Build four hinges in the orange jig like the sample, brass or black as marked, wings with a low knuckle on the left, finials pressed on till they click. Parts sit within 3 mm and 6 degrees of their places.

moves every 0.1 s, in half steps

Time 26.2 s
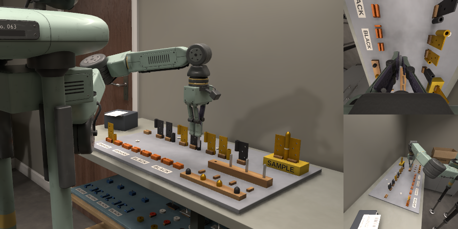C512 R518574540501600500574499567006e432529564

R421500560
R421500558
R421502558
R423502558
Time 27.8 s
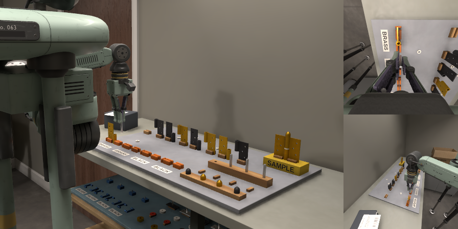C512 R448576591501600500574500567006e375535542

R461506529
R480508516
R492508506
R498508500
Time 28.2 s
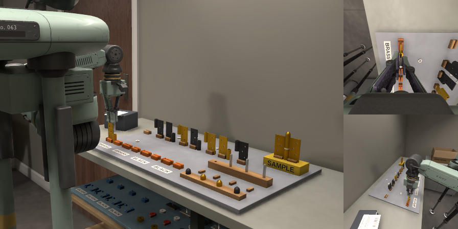C512 R443578595500600500574500567006e373536541

hold
R502500500
hold
hold
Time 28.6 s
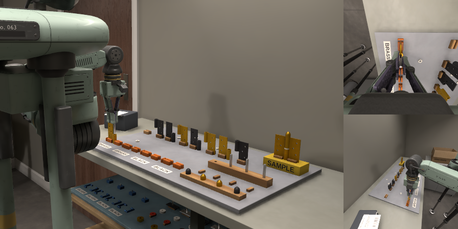C512 R443578595500600500574500567006e373536541

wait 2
R502502500
R502504500
R500508500
R500510500
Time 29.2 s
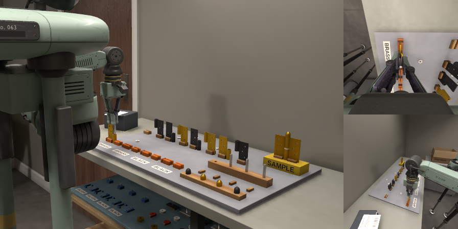C512 R443579595500600500574500567006e373537541

R500512500
R500512500
R500512500
R500510500
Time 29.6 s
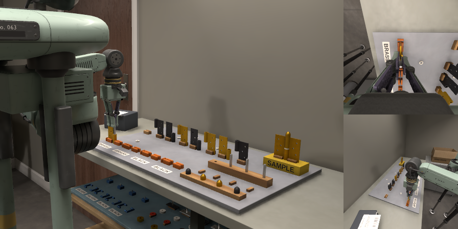C512 R443582595500600500574500567006e372538541

R500512500
R500512500
R500510500
R500510500
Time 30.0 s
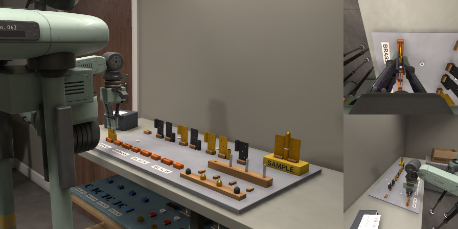C512 R443584595500600500574500567006e372539541

R500512500
R500512500
R500510500
R500510500
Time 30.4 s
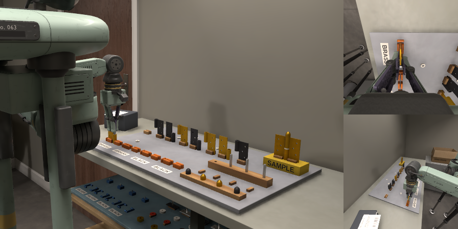C512 R443587595500600500574500567006e372541542

hold
R500502500500500500514
hold
hold
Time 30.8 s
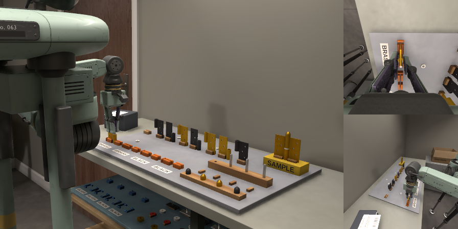C512 R443587595500600500574500568017e371541542

hold
hold
hold
R500480500
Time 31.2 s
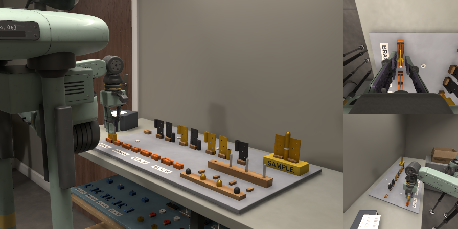C512 R443587595500600500574500568021e371541542

R500460500500500500506
R500450500
R502452500
R512462502
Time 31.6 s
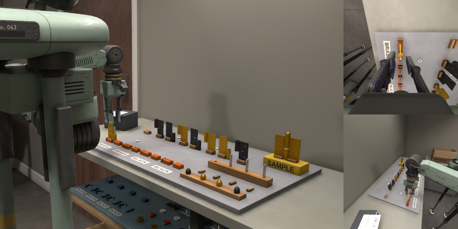C512 R443577595500600500574500567027e373536541

R524478504
R548498511
R568516515
R578544518
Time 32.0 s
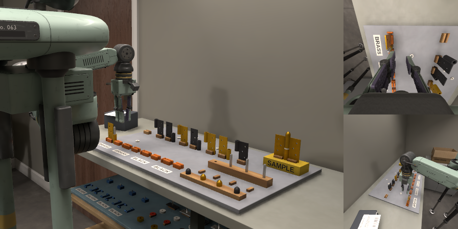C512 R455578598500600500574500567027e380535547

R574566515
R556578511
R534578507
R514558502
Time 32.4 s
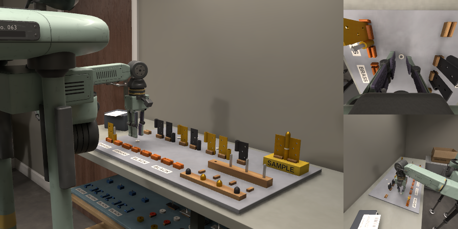C512 R466594600500600500574500567027e388541555

R504534500
R500514500
hold
hold
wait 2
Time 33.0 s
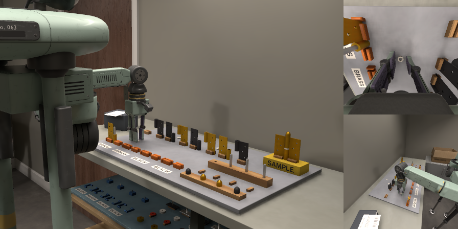C512 R466597600500600500574500568027e388543555

R500506500
R502512498
R502510498
hold
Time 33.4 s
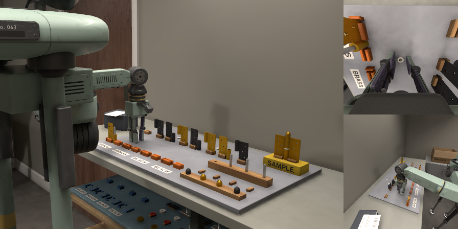C512 R466598600500600500574500568027e388544555

R500506500500500500473
hold
hold
hold
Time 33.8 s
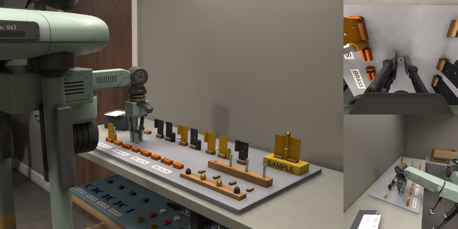C512 R466598600500600500574500567014e388544555

hold
hold
hold
hold
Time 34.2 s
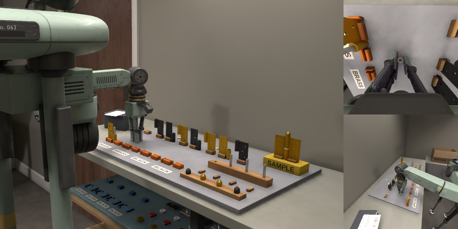C512 R466598600500600500574500568013e388544555

R500500500
R500482500
R498458500
R490440498
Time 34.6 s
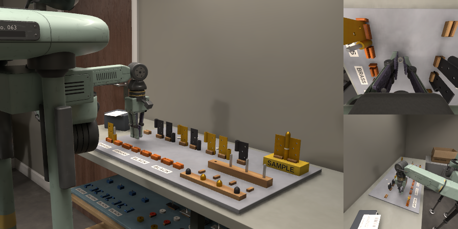C512 R465592600500600500574500567012e388542555

R476432494
R454434487
R434438483
R426454481
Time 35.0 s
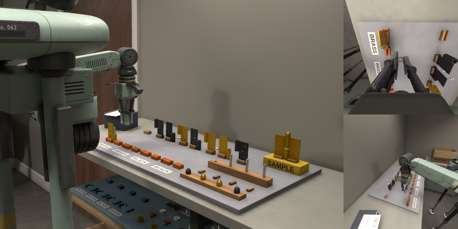C512 R454578597500600501574499568012e382536549

R428470481
R448490487
R468504491
R486514496
